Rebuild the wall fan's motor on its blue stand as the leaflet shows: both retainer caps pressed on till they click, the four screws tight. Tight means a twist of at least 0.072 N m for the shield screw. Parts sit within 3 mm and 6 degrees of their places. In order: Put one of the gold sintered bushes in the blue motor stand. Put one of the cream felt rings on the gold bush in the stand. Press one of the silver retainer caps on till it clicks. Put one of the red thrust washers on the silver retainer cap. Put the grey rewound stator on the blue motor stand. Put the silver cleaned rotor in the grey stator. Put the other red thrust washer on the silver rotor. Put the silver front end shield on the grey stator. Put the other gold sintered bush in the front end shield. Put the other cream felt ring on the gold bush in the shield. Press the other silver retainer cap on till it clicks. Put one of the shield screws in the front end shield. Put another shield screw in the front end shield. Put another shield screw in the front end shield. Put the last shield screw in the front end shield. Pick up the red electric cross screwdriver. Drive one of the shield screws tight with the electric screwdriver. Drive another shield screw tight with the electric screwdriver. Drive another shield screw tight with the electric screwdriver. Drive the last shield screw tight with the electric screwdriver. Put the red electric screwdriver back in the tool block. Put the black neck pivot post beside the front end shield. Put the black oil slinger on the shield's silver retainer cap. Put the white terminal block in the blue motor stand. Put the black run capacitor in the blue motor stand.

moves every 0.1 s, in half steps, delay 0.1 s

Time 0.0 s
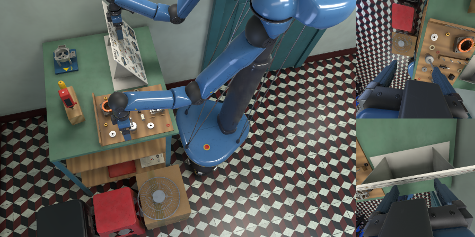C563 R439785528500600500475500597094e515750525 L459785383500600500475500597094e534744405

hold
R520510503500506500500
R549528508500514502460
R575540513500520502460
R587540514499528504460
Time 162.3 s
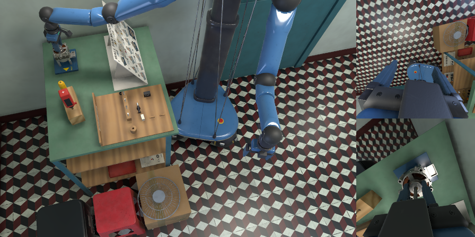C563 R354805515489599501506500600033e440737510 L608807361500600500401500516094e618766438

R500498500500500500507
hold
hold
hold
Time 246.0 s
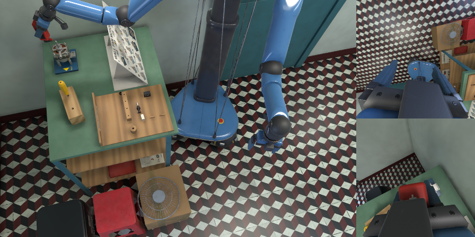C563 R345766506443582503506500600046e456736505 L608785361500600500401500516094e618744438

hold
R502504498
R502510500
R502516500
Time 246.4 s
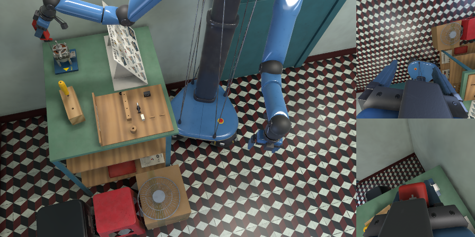C563 R345767506443582503506500600046e457736505 L608785361500600500401500516094e618744438

R502516502
R502514502
R500516502
R500518500
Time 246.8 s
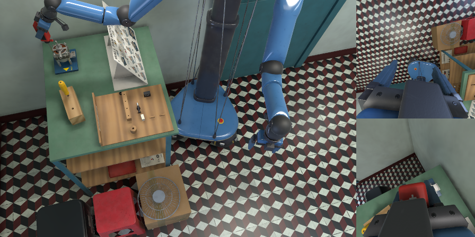C563 R345768506442581503506501600046e457736505 L608785361500600500401500516094e618744438

hold
hold
hold
R502518498
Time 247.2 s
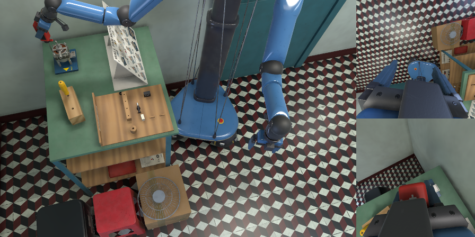C563 R345768506443582504506499600046e457736504 L608785361500600500401500516094e618744438

hold
hold
R500518502
hold
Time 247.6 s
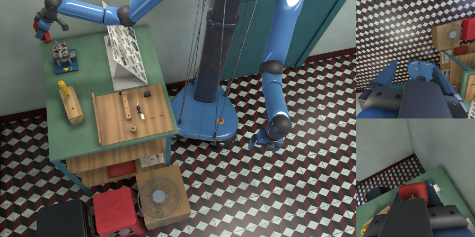C563 R345768506442581503506500600046e457736505 L608785361500600500401500516094e618744438

hold
hold
hold
hold
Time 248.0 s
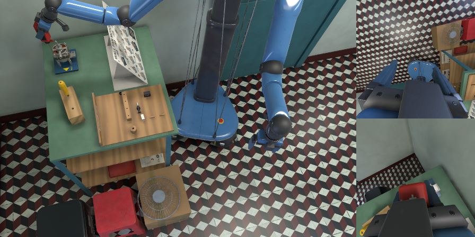C563 R345769506442582503506500600046e457736505 L608785361500600500401500516094e618744438

hold
hold
hold
hold
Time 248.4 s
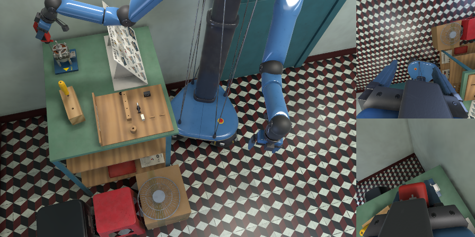C563 R345769506442582503506500600046e457736505 L608785361500600500401500516094e618744438

hold
R502512500
hold
hold
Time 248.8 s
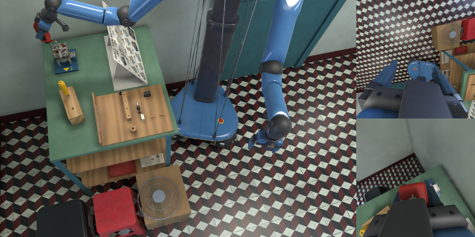C563 R345770506442582503506500600046e457736505 L608785361500600500401500516094e618744438

hold
hold
R502512500
hold
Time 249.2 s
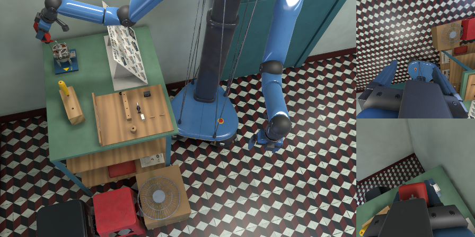C563 R345770506442582503506500600046e457736505 L608785361500600500401500516094e618744438

hold
hold
R502512500
hold
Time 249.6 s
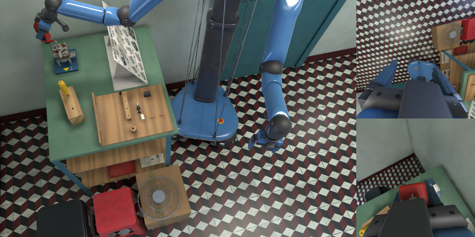C563 R345770506442582503506500600046e457736505 L608785361500600500401500516094e618744438

hold
hold
hold
hold
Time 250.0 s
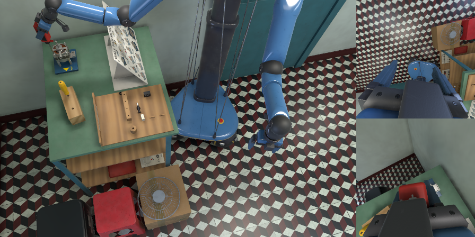C563 R345770506442582503506500600046e457736505 L608785361500600500401500516094e618744438

R502512500
hold
hold
hold
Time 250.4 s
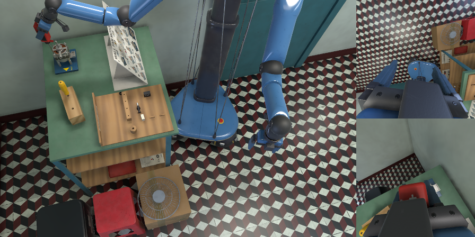C563 R345770506442582503506500600046e457736505 L608785361500600500401500516094e618744438

hold
hold
hold
hold
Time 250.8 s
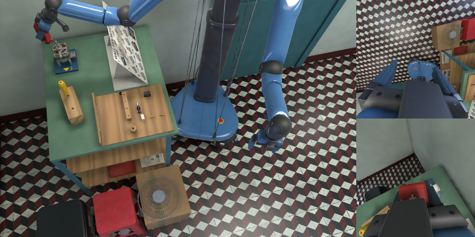C563 R345770506442582503505500600046e457736505 L608785361500600500401500516094e618744438

hold
hold
hold
hold
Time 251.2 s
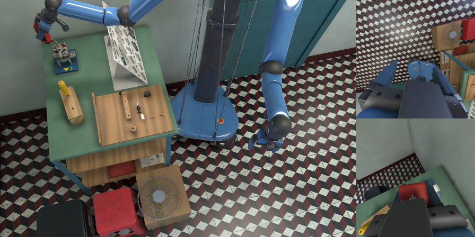C563 R345770505442582502503500600046e457736505 L608785361500600500401500516094e618744438

R502506500498504498500
R502500500500500500500
R502498498500496500500
R502496498500492500500
